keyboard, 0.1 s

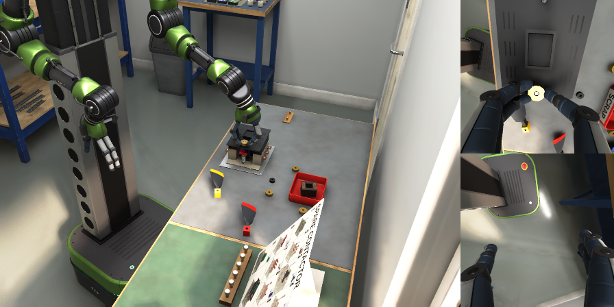R -408 844 1146, 2 100 -4, 77 -4 -64, 126, tips 0 -75 146, 12 74 147, -12 74 147. L 70 872 1290, -6 100 3, 94 7 -35, 16, tips 0 18 144, 12 -15 146, -12 -15 146. Base. Camera 1732, 1 58 81, 100 -2 0

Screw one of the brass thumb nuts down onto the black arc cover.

L> r1 z2 thumb 0 3 1 index 0 -3 1 middle 0 -3 1
